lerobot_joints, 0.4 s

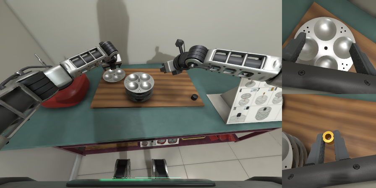R joints 83 47 -91 104 -127 47 44, 571 -132 137, 65 31 -69, 44 -90 1, 18. L joints 70 23 -72 67 -145 76 68, 663 193 87, 56 24 -80, 39 -92 0, 84. Torso joints 366. Base. Head 0 50. Camera 117 0 455, 64 0 -76, 0 -100 0
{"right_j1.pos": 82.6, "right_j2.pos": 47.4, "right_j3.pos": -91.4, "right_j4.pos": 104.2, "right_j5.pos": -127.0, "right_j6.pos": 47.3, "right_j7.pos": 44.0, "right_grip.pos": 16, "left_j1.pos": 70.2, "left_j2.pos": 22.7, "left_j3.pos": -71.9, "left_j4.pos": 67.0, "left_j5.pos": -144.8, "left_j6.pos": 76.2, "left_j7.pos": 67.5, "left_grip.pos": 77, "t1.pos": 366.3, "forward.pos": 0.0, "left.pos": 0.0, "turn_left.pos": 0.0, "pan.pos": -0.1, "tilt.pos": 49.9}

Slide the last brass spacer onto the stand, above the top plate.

{"right_j1.pos": 85.7, "right_j2.pos": 45.0, "right_j3.pos": -90.7, "right_j4.pos": 114.8, "right_j5.pos": -123.5, "right_j6.pos": 49.9, "right_j7.pos": 42.0, "right_grip.pos": 0, "left_j1.pos": 70.4, "left_j2.pos": 22.7, "left_j3.pos": -71.8, "left_j4.pos": 67.1, "left_j5.pos": -144.7, "left_j6.pos": 76.4, "left_j7.pos": 67.4, "left_grip.pos": 77, "t1.pos": 364.2, "forward.pos": 0.2, "left.pos": 0.0, "turn_left.pos": 0.0, "pan.pos": -0.1, "tilt.pos": 49.9}
